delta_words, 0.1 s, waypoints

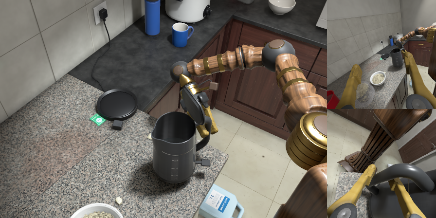R 157 751 605, 41 45 -80, -74 -36 -58, 30. L 27 451 21, -19 7 98, 98 -2 19, 100. Camera 921, 2 73 68, 100 -2 0

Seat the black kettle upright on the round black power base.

R left 15 up 15 away 3 tipnear 1 cw 13 tipleft 2 close 6 L left 1 near 1 tipaway 0
